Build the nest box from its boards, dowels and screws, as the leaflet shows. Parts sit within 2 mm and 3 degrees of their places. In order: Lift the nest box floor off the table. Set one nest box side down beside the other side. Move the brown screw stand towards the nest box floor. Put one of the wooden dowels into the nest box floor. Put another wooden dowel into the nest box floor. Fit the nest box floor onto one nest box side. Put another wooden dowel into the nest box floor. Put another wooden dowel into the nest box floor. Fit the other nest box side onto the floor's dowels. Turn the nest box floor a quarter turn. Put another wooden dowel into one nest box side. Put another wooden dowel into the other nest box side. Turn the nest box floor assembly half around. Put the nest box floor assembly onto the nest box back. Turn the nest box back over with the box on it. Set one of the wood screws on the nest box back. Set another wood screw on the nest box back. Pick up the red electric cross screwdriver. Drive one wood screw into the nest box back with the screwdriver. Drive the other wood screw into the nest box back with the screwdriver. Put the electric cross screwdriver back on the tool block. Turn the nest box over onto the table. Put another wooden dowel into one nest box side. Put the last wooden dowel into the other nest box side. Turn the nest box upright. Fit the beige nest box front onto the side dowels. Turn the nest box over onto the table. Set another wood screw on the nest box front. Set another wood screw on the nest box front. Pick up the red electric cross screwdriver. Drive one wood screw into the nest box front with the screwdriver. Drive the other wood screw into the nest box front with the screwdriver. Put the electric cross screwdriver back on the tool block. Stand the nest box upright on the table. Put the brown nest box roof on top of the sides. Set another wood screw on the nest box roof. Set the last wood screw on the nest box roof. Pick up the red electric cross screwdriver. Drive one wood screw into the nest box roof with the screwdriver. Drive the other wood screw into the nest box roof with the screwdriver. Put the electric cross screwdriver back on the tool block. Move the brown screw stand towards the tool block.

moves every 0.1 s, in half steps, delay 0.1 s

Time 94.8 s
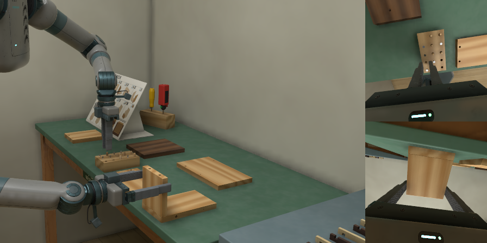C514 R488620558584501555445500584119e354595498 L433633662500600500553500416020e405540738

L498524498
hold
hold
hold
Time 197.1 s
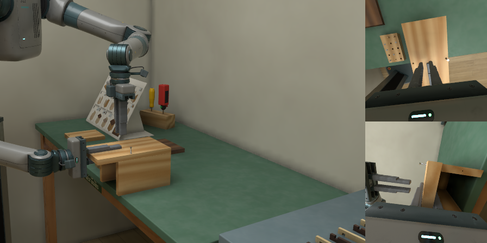C514 R453615610584500554500600500018e316597597 L450603620501600499553499416020e458528704

L416548637e493540618
L417556635e486540614
L419564633e480542611
L423574624
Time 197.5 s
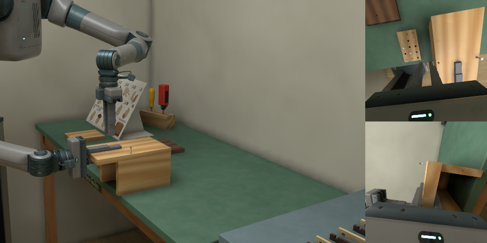C514 R453615610584500554500600500018e316597597 L437611641501600499553499416020e456535723

L430586610
L445588586502500502500
L463586555
L480566529
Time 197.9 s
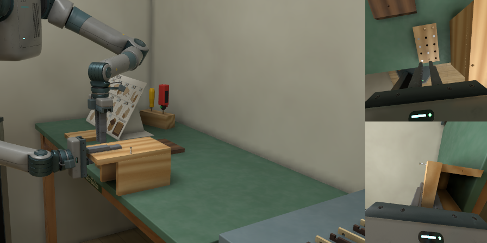C514 R453615610584500554500600500018e316597597 L427625656500600500554500416020e450544736

L490540512
hold
hold
L498500500
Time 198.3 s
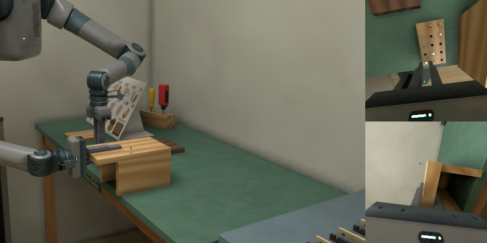C514 R453615610584500554500600500018e316597598 L426630658500600501554500416020e448547738

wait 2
L498512498e500502498
L497526497498498500500e495508497
L498536498
L498536500
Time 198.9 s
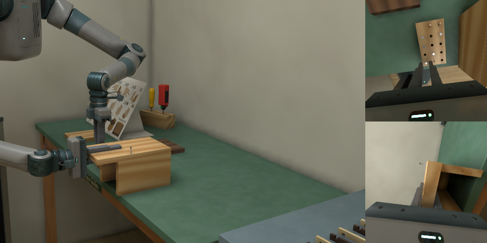C514 R453615610584500554500600500018e316597598 L426633657500600500554500416020e448548737

L498524500
hold
hold
hold
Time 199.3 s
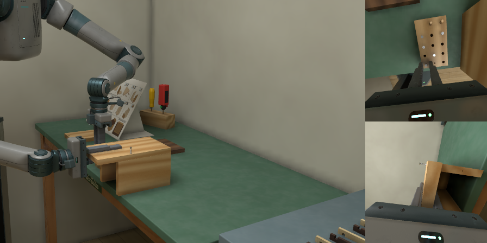C514 R453615610584500554500600500018e316597598 L426637658500600500554500416020e447550737

L498498500500500500480
hold
hold
hold
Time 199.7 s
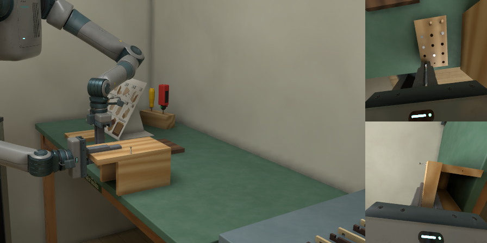C514 R453615610584500554500600500018e316597598 L426637658500600500554500416006e447550737

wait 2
L498474500
L498450500
L500428498
L501420496e526458496
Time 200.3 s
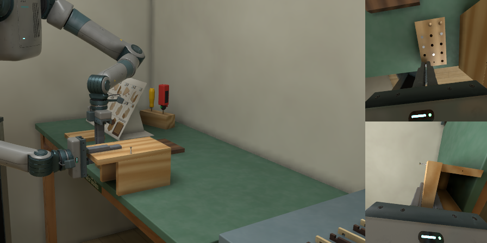C514 R453615610584500554500600500018e316597598 L427631657500600499554500416006e448547738

L509406484e533448482
L517392466e537440465
L530384442e541432444
L540384423
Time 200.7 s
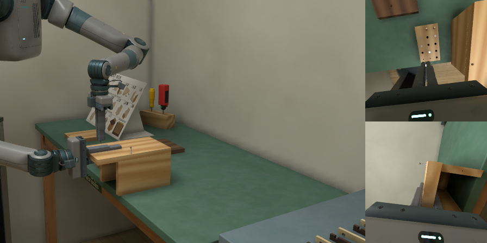C514 R453615610584500554500600500018e316597598 L429615653500600500554500416006e454538733

L551390407
L557400395
L561418388500502500500
L560444390
